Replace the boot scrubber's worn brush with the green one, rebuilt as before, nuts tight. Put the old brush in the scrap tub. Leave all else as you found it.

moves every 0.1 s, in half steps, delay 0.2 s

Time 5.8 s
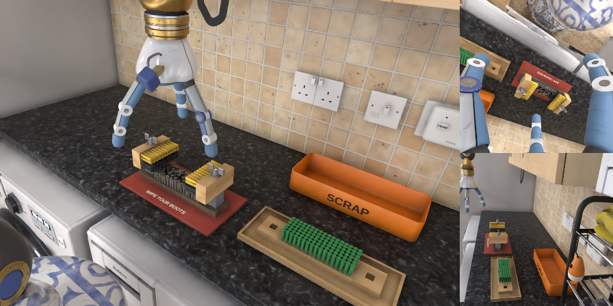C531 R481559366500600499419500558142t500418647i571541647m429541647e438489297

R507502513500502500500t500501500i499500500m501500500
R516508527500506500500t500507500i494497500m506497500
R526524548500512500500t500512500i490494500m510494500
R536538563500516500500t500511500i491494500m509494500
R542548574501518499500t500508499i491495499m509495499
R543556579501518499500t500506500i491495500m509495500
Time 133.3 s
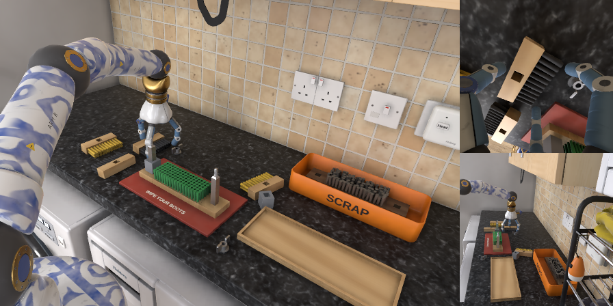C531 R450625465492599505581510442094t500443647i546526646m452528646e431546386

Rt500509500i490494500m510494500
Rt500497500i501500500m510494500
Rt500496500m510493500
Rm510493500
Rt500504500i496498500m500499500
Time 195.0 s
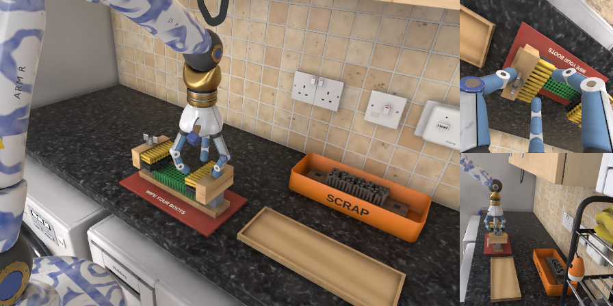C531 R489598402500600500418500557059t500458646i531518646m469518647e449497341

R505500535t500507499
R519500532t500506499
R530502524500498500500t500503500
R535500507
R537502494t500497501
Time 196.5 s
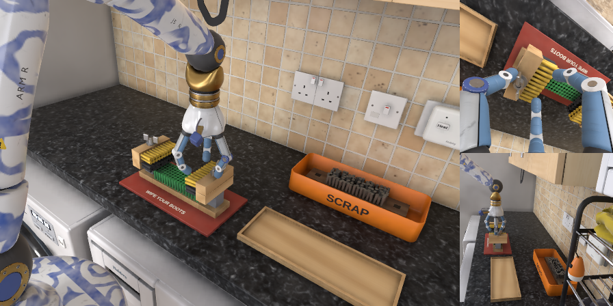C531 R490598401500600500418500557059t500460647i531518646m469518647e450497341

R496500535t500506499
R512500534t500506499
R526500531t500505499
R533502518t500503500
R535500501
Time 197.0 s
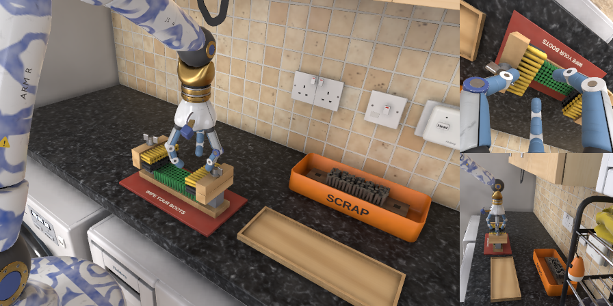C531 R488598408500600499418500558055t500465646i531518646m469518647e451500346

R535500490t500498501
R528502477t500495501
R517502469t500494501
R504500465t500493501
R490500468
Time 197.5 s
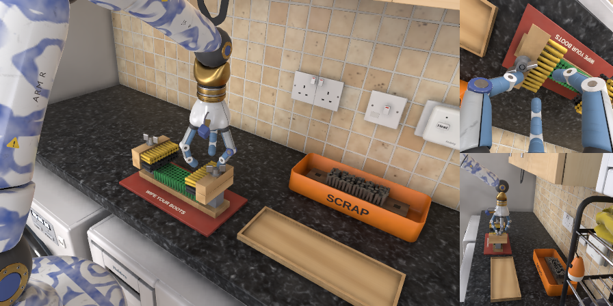C531 R496599407500600500418500557053t500468646i531518646m469518647e454500345

R477500475t500496501
R469500486
R467500499
R470500513t500502500
R478500526
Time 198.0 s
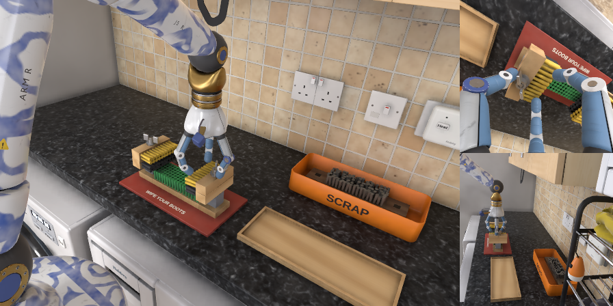C531 R490599401500600500418500557059t500460647i531518646m469518647e451497340

R488500533t500505499
R502500535t500506499
R515500534t500506499e503516528
R530500526t500504499
R534502514
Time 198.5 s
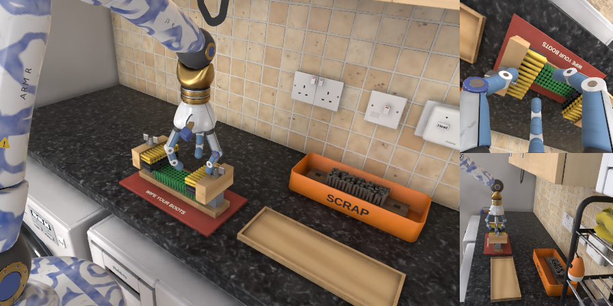C531 R487599407500600499419500558057t500463647i531518646m469518647e450500345

R537502497
R534500485t500497500
R524500473t500496501
R514500466t500495501
R498500465t500494501
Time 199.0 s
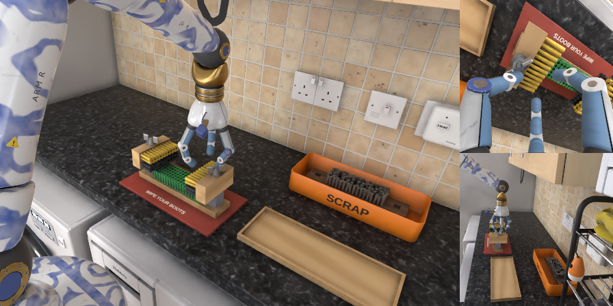C531 R495599407500600500418500557053t500468645i531518646m469518647e453501346

R484502468t500495501
R473500479t500496501
R467500491
R469500503
R475500512t500502500
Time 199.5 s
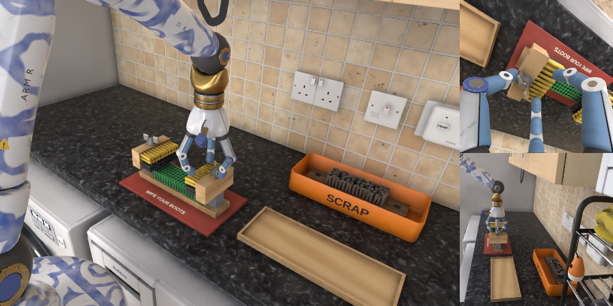C531 R492599401500600500418500557058t500461647i531518646m469518647e451498341

R482498516t500504499
R489498517t500505499
R493500516t500507499
R497500514t500508499
R499500513t500509498
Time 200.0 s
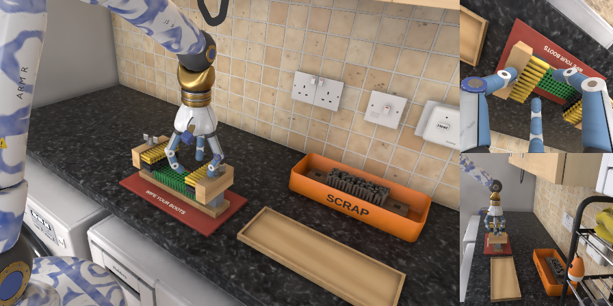C531 R487599404500600500418500557060t500458647i531518646m469518647e450498342

R499500513t500510498
Rt500511498
Rt500512498
Rt500512498
Rt500513497
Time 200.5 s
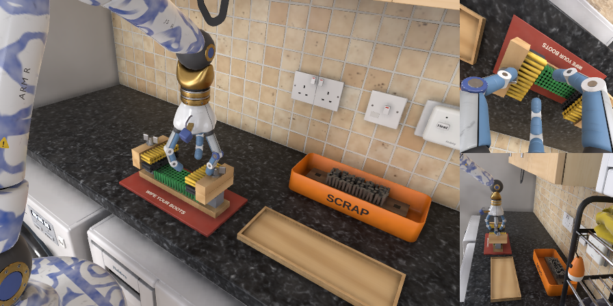C531 R487599405500600499419500558059t500460647i531518646m469518647e450499343

hold
Rt500513497
Rt500513497
hold
hold
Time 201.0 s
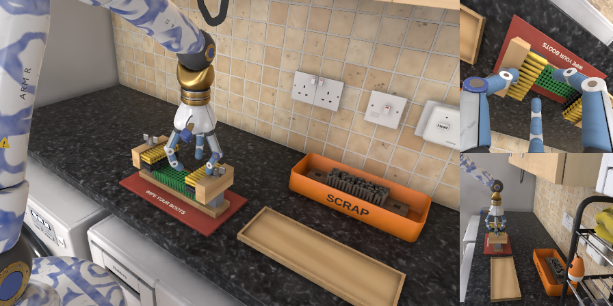C531 R487599405500600499419500558057t500463647i531518646m469518647e450499343

hold
hold
R500496500t500505498i504502500m496502500
R498494493t500497499i509505500m492505500
R498486490t500487500i513507500m487508500
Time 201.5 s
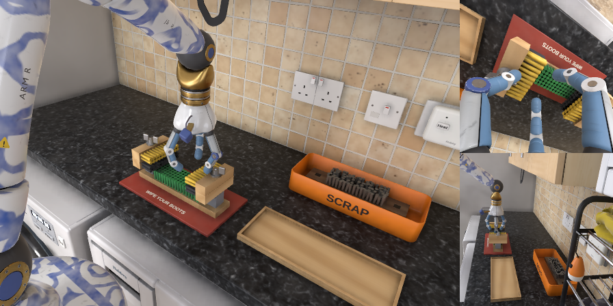C531 R487599405500600499419500558055t500466646i531518646m468518647e450498343

R498478490t500482501i511507500m489507500
R500466494t500485501
R500454497
R496444487
R487438473
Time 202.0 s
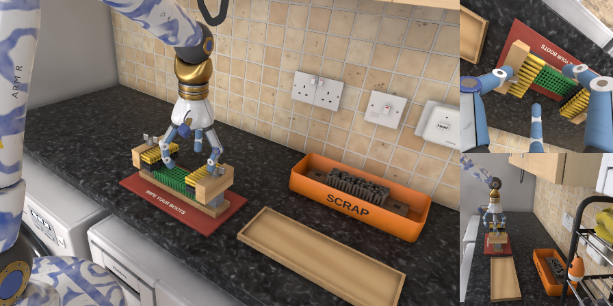C531 R486592403500600500418500557088t500448647i545526646m455526647e448496338

R475444454
R468456438
R462464430
R462468430
R470476442
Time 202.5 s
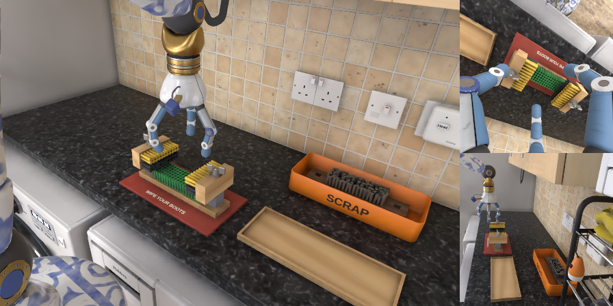C531 R481579392500600500418500557089t500447647i546527646m455526647e443490320

R478484459
R490492479
hold
hold
hold
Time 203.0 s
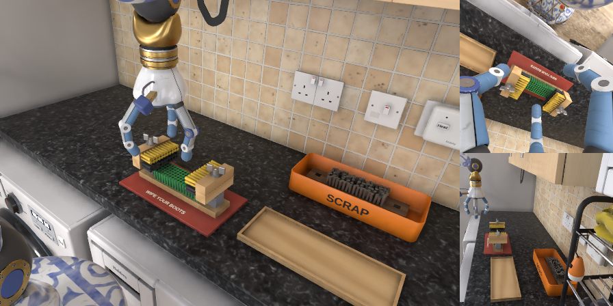C531 R475574380500600500418500557089t500447647i546527646m455526647e440489309

hold
hold
hold
hold
hold
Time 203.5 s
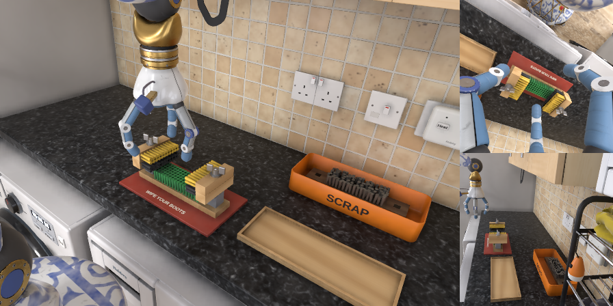C531 R475574381500600500418500557089t500447647i546527646m455526647e440489310

hold
hold
hold
hold
hold
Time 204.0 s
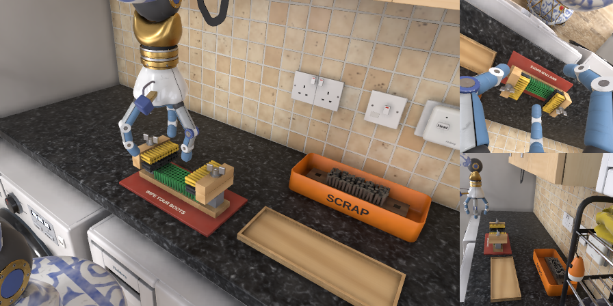C531 R475574381500600500418500557089t500447647i546527646m455526647e440489310

done
